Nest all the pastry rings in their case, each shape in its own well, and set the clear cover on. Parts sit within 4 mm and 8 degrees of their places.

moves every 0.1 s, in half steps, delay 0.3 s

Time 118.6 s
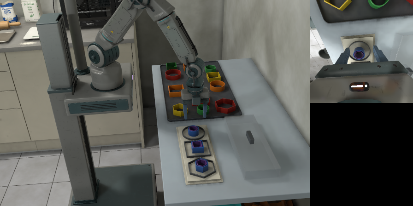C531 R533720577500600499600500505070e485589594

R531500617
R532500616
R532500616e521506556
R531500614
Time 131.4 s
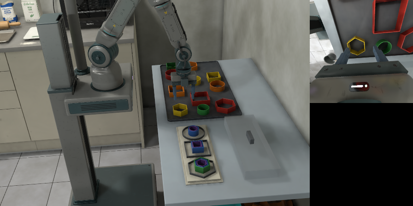C531 R523720616500600499600500505070e484582618

R491500615
R492500617
R492500617
R492500617
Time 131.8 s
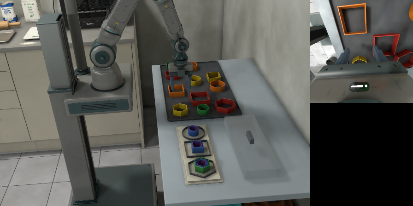C531 R521720640500600499600500505070e484581633

R491500615
R492500617e495512557
R491500615
R494500615
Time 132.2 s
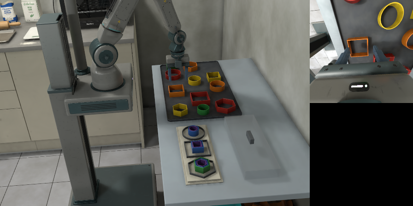C531 R519720664500600499600500504070e483582647

R492500617
R492500617
R491500615
R492502614
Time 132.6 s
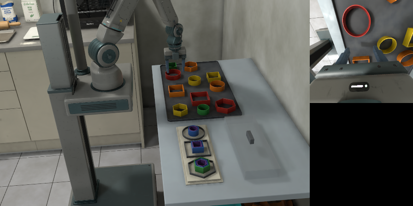C531 R517720687500600499600500505070e482585660

R492510609
R492516599
R495522571
R498524543
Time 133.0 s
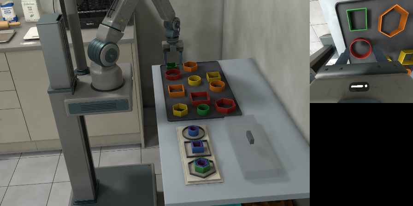C531 R515720711500600499600500504070e480590672

R498516516e509514510
R501506504
hold
hold
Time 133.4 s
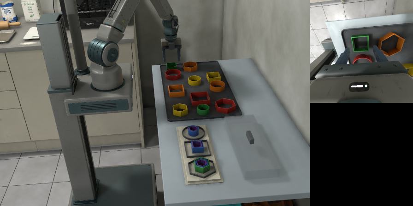C531 R513724726500600499600500505070e479597682

hold
R497520499
R496540498
R497548499
R498538501
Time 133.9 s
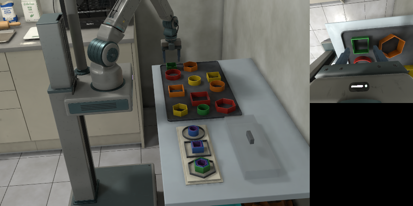C531 R513725727500600500600500505070e480598682

R500522500
hold
hold
R499498498500500500483
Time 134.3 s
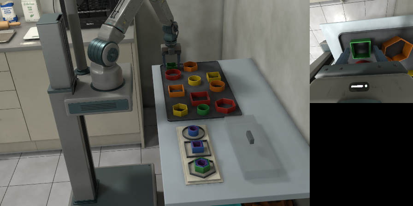C531 R513733727500600500600500505070e483603686

hold
hold
hold
hold
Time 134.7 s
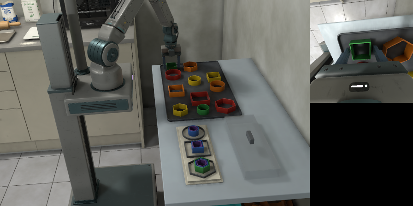C531 R513734727500600500600500505059e483603686

R500500500500500500497
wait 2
R500480500
R501458497
R502438492
R501434480
R503438462
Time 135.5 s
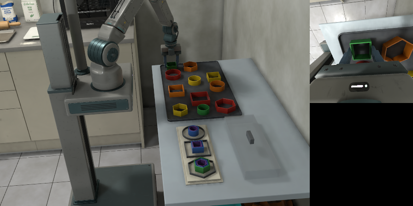C531 R513731727500600500600500505055e482602686

R505450439
R508466415
R508480398e501462434
R509490388
